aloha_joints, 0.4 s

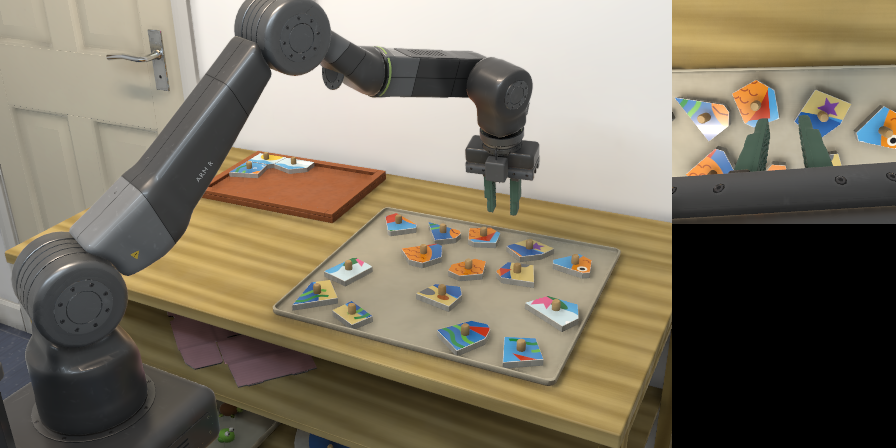R joints 25 58 44 7 68 -33, 696 -339 85, 20 3 -98, 11 -99 -1, 28. Torso joints 408. Base. Camera -525 -791 683, 76 49 -44, 52 -85 -5
[0.434, 1.016, 0.767, 0.118, 1.186, -0.579, 0.26, 0.408, 0.000, 0.000, 0.000]

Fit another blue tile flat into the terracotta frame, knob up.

[0.570, 1.122, 0.558, 0.159, 1.279, -0.727, 0.26, 0.408, 0.000, 0.000, 0.000]
